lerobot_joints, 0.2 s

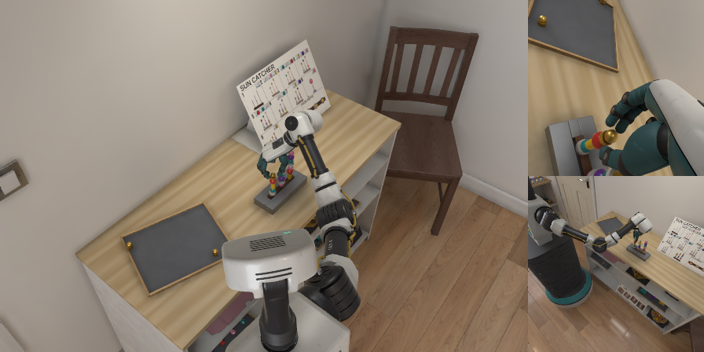R joints 53 51 70 75 -104 -55, 518 -511 936, 0 0 -100, 64 77 0, 23, tips 15 28 125, 24 66 125, 6 66 125, -10 40 66, -21 39 59. Torso joints 257. Base. Camera -227 303 2063, 48 -50 -72, -72 -70 0
{"j1.pos": 52.9, "j2.pos": 51.3, "j3.pos": 69.9, "j4.pos": 74.8, "j5.pos": -104.0, "j6.pos": -54.7, "grip.pos": 24, "thumb_x.pos": 15.0, "thumb_y.pos": 28.0, "thumb_z.pos": 124.8, "index_x.pos": 23.5, "index_y.pos": 65.8, "index_z.pos": 124.9, "middle_x.pos": 6.2, "middle_y.pos": 66.0, "middle_z.pos": 125.0, "ring_x.pos": -9.6, "ring_y.pos": 40.4, "ring_z.pos": 66.2, "little_x.pos": -21.2, "little_y.pos": 39.3, "little_z.pos": 59.4, "t1.pos": 256.8, "forward.pos": 0.0, "left.pos": 0.0, "turn_left.pos": 0.0}

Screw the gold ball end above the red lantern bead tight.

{"j1.pos": 52.7, "j2.pos": 51.5, "j3.pos": 70.0, "j4.pos": 74.9, "j5.pos": -103.9, "j6.pos": -54.6, "grip.pos": 24, "thumb_x.pos": 15.1, "thumb_y.pos": 28.6, "thumb_z.pos": 124.7, "index_x.pos": 23.5, "index_y.pos": 65.8, "index_z.pos": 124.9, "middle_x.pos": 6.2, "middle_y.pos": 65.8, "middle_z.pos": 125.1, "ring_x.pos": -10.2, "ring_y.pos": 40.4, "ring_z.pos": 66.0, "little_x.pos": -20.5, "little_y.pos": 39.4, "little_z.pos": 59.4, "t1.pos": 256.8, "forward.pos": 0.1, "left.pos": 0.1, "turn_left.pos": 0.0}
